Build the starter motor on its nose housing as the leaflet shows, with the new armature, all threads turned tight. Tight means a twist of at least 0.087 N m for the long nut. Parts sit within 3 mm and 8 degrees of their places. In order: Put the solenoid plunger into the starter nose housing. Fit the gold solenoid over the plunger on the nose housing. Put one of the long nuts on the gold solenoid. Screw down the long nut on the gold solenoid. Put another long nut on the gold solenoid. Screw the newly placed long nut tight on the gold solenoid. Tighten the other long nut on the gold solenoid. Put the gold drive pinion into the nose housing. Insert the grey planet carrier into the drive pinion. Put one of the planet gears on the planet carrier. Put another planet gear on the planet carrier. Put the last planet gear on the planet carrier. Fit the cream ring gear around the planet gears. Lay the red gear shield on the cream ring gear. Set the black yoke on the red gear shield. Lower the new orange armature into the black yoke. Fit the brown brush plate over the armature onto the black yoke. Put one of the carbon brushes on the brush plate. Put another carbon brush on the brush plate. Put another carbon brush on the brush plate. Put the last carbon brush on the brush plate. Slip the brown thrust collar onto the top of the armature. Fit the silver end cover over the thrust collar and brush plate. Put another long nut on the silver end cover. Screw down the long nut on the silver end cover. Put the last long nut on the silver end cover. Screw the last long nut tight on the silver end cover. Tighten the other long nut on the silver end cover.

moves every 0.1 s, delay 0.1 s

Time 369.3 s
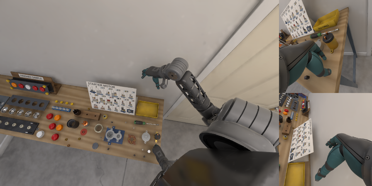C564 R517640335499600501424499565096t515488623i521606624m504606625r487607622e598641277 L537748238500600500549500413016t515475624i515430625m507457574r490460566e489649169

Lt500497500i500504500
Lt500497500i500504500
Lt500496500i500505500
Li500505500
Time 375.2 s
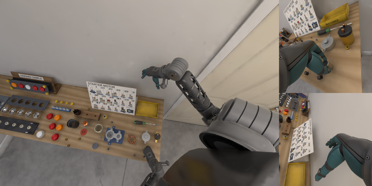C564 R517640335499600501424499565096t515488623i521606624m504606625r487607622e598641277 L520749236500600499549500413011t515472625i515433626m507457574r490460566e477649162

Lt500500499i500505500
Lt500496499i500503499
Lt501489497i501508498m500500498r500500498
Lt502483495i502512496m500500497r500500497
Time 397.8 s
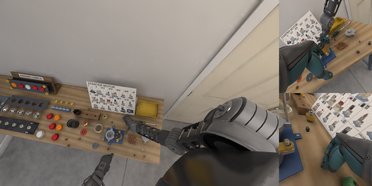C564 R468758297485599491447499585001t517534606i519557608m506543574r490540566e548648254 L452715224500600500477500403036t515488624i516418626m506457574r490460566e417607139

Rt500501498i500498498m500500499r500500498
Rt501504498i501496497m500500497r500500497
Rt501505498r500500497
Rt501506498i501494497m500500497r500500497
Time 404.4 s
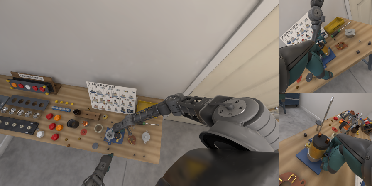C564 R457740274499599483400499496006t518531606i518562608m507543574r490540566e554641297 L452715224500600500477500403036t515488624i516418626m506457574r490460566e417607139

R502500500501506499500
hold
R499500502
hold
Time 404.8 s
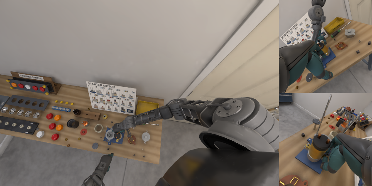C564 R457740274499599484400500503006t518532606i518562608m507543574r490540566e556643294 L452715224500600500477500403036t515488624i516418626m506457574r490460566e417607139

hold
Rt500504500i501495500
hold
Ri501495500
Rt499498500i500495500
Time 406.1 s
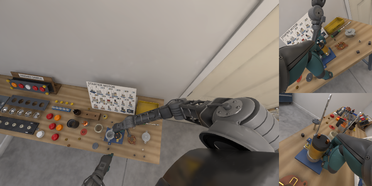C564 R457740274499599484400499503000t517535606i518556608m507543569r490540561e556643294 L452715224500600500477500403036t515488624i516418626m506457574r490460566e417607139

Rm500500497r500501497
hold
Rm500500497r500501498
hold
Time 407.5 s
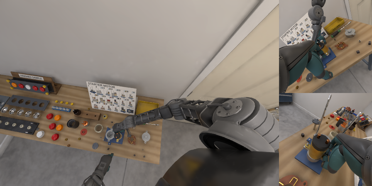C564 R457740274499599484400500503001t518535606i519557608m507544564r490542557e556643294 L452715224500600500477500403036t515488624i516418626m506457574r490460566e417607139

Rt496498500i503503500m500500503
Rt493499500i507500500r500500502
Rt491501500i508497500m500500502
Rt494502500i506496500r500500501
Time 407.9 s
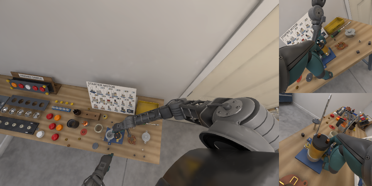C564 R457740274499599484400500503004t511533606i526560608m507544567r490542560e556643294 L452715224500600500477500403036t515488624i516418626m506457574r490460566e417607139

R500500498t498504500i500494499r500500501
Rt504507498i496492497m500500501r500500501
Rt506509497i494490496r500500501
Rt506506498m500500501
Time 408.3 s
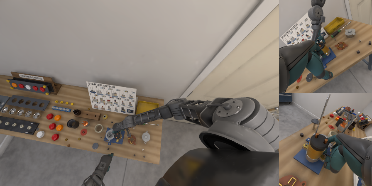C564 R457740275499599484400500504000t510538605i525554608m507544569r490541561e556643294 L452715224500600500477500403036t515488624i516418626m506457574r490460566e417607139

Ri497494497r500500501
Rt507505498
Rt507505497i497494496m500500501
Rt508505497
Rt509505497i497494496
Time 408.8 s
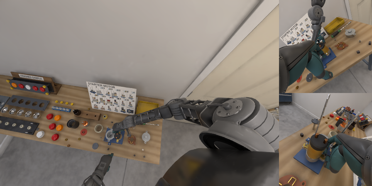C564 R457740275499599484400499503000t510538606i523554608m507544570r490541562e556643294 L451715224500600500477500403036t515488624i516418626m506457574r490460566e417607139

hold
Rt509506496
Ri499494497
Rt505498500i498501500
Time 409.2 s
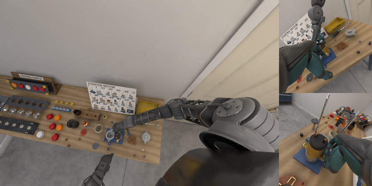C564 R457740275499599484400499503000t514536606i520555608m507544570r490541562e556642294 L452715224500600500477500403036t515488624i516418626m506457574r490460566e417607139

Rt505497499i499504500
Rt503497499i499505500
Rt499498499i501503499
Rt494500500i505501500
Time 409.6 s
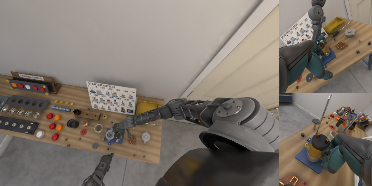C564 R457740274499599484400500503004t519533606i518560608m507544570r490541562e556643294 L452715224500600500477500403036t515488624i516418626m506457574r490460566e417607139

Rt491501500i509498500
Rt491502500i508497500
Rt496503500i504495499
Rt502506499i498492498
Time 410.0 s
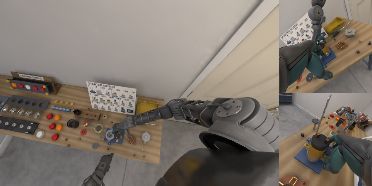C564 R457740275499599484400499503003t509534606i528559609m507544570r490541562e556643294 L451715224500600500477500403036t515488624i516418626m506457574r490460566e417607139

Rt506509498i495490497
Rt507507499i495491497
Rt506505499
Ri496495497
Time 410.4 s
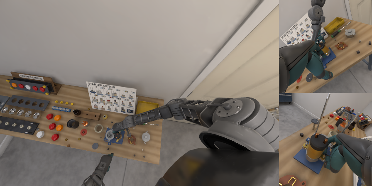C564 R457740275499599484400499504000t510538606i525553608m507544570r490541562e556643294 L451715224500600500477500403036t515488624i516418626m506457574r490460566e417607139

Rt507504497i496495496
Rt508504497
Ri498495496
Rt509506497i498494497
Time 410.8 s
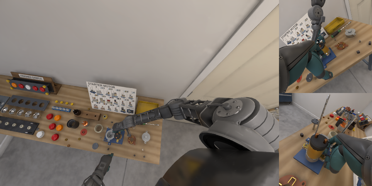C564 R457740275499599484400499503000t511537606i522554608m507544570r490541562e556642294 L451715224500600500477500403036t515488624i516418626m506457574r490460566e417607139

hold
hold
Rt506507496
Rt504504497i499497498
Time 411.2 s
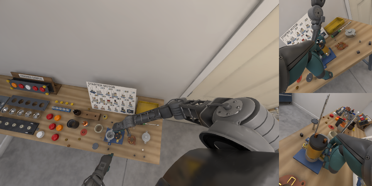C564 R457740275499599484400499503000t514536607i520555609m507544570r490541562e556642294 L452715224500600500477500403036t515488624i516418626m506457574r490460566e417607139

Rt505499498i499503499
Rt505497499i498506500
hold
Rt501498500
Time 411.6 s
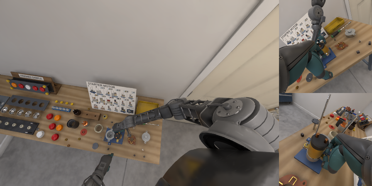C564 R457740274499599483400500503004t519533606i518560608m507544570r490541562e556643294 L452715224500600500477500403036t515488624i516418626m506457574r490460566e417607139

Rt499499500i500501500
Rt499500500i501500500
Rt501500500i500501500
Rt500499501m500499503r500499502
Rt499499501m499499504r500499504
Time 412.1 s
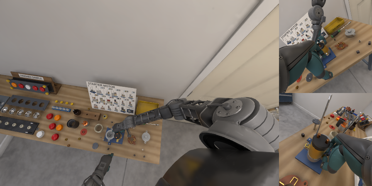C564 R457740274499599484400499503006t519532606i518562609m507544570r490541562e556643294 L452715224500600500477500403036t515488624i516418626m506457574r490460566e417607139

Rt498501500i500498499
Rt499505500i501494499
hold
Ri500495500
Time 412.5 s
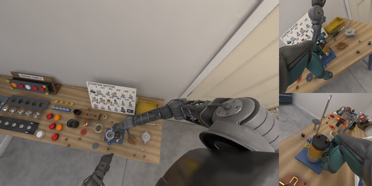C564 R457740274499599484400500503002t517534606i519558608m506543574r490540566e556643294 L452715224500600500477500403036t515488624i516418626m506457574r490460566e417607139

Rt500498500i500499500
Rt500501498i500498498m500500499r500500499
Rt501504497i501495497m500500497r500500497
Rt501505497i501495497
Rm500500497r500500497
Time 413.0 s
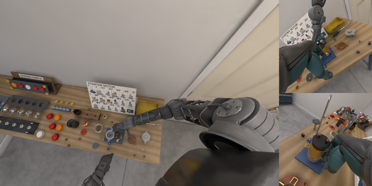C564 R457740274499599484400499503001t518535606i519557608m506543571r490541563e556643294 L452715224500600500477500403036t515488624i516418626m506457574r490460566e417607139

Rt500503499i501495498m500500497r500500497
Rt499502500i500497499m500500497
Rm500500497r500500497
Rm500501498r500501498
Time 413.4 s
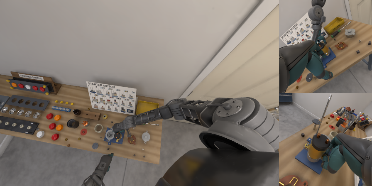C564 R457740274499599484400499503001t518534606i518557608m506543568r490541560e556643294 L452715224500600500477500403036t515488624i516418626m506457574r490460566e417607139

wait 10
Rt501506497i501495497m500500501r500500501
Rt500500499i500502499m500500502r500500502
Rt500497500i501505500m500500503r500500502
Rt497497500i503504500m500500503r500499502
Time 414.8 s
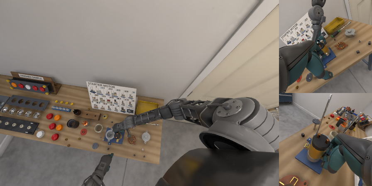C564 R458740274499599484400500503003t518534606i519559607m506544568r490541561e556643294 L452715224500600500477500403036t515488624i516418626m506457574r490460566e417607139

Rt494499501i506501501r500499502
Rt491501500i508498500m500500502r500500502
Rt492502500i507496500m500500502r500500502
Rt496503499i502495499
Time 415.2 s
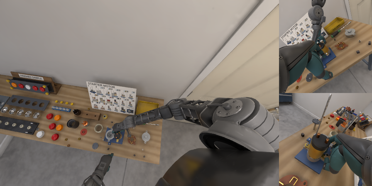C564 R457740275499599484400499503004t509533606i528560608m506544571r490541563e556643294 L451715224500600500477500403036t515488624i516418626m506457574r490460566e417607139

Rt502506499i497492498r500500501
Rt506509498i494490496m500500501r500500501
Rt507507499
Ri497495498r500500501
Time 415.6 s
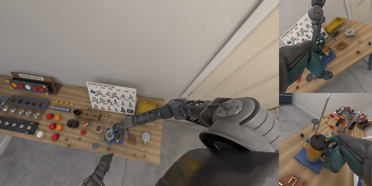C564 R457740275499599484400499503000t510538606i525554607m506544573r490541564e556643294 L452715224500600500477500403036t515488624i516418626m506457574r490460566e417607139

Rt506505498
Rt506505497i497495497
Rt507505497m500500501
Rt507505496
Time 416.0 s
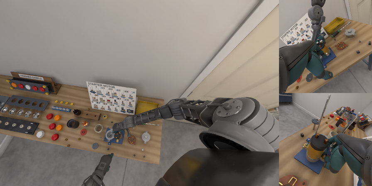C564 R457740275499599484400499503000t512536607i522555608m506544573r490541565e556643294 L452715224500600500477500403036t515488624i516418626m506457574r490460566e417607139

Rt507506496i497495497
Rt507507496
hold
Rt502499500i499501500
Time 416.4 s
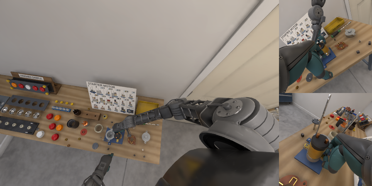C564 R457740274499599484400499503000t517535606i519556608m506544574r490541565e556643294 L452715224500600500477500403036t515488624i516418626m506457574r490460566e417607139

Rt501498499i499504500r500500501
Rt501497499i499506500
Rt500498500i501504500
Rt495499500i504501500
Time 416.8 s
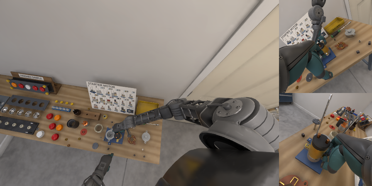C564 R457740274499599484400499503005t518532606i518561608m506544574r490541566e556643294 L452715224500600500477500403036t515488624i516418626m506457574r490460566e417607139

Rt491501500i508498500
Rt490502500i509496500
Rt494503500i505496499
Rt500505499i500493498
